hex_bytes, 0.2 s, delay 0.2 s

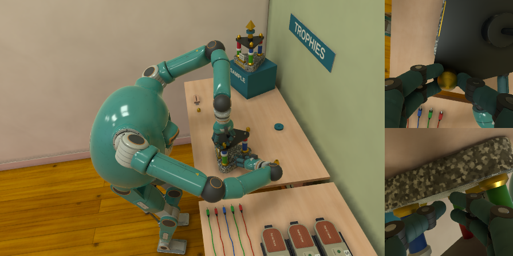R 114 994 867, -50 42 76, -86 -26 -43, 4, tips 0 -12 145, 12 9 146, -12 9 146. L 45 880 857, 0 100 0, 97 0 26, 14, tips 0 17 145, 12 -14 146, -12 -15 146. Base. Camera 1056, -8 66 74, 99 11 0

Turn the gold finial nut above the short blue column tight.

7FF804801800800800F8C8008008008008008008008008007F48028008067F6D36FEF800800800800800800800800800800800800
